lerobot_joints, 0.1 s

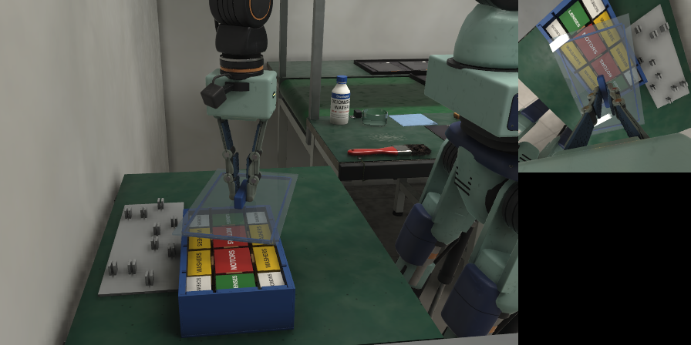R joints 11 45 31 110 -38 36 -28, 479 108 892, 0 0 -100, 96 -29 0, 13. Torso joints 430. Camera 530 823 1217, -10 -92 -39, -99 11 0
{"j1.pos": 10.8, "j2.pos": 44.6, "j3.pos": 30.6, "j4.pos": 110.2, "j5.pos": -38.1, "j6.pos": 35.6, "j7.pos": -28.4, "grip.pos": 10, "t1.pos": 430.1}

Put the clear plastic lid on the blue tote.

{"j1.pos": 9.1, "j2.pos": 48.1, "j3.pos": 34.6, "j4.pos": 105.3, "j5.pos": -41.4, "j6.pos": 39.8, "j7.pos": -35.7, "grip.pos": 0, "t1.pos": 428.9}
